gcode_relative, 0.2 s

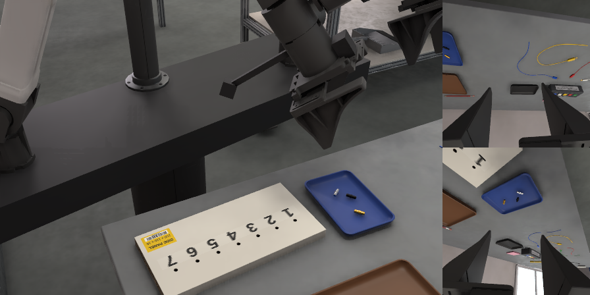R 365 84 132, 45 38 -81, -64 77 0, 75. L 349 318 178, 53 0 -85, -5 100 -3, 75. Camera 756 -372 522, -67 46 -59, 58 82 -2

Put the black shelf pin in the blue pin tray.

T1 G91 G1 X-8.5 Y-9.1 Z1.4 A-1.1 B0.8 C-0.1 S74.9
